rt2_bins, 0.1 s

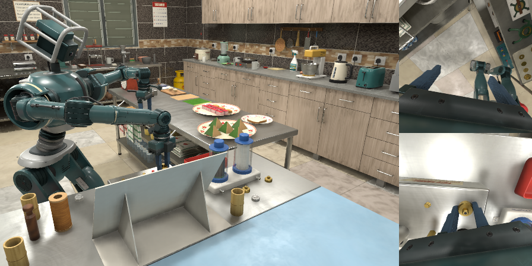R 547 -126 106, 1 -1 -100, 47 88 -1, 32. L 303 331 199, 0 0 -100, -2 -100 0, 110. Base. Camera 898 -1161 648, -18 92 -34, 98 19 0

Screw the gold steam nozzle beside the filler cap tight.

0 128 128 128 128 127 83 207 128 128 128 128 128 128 0 128 128 128
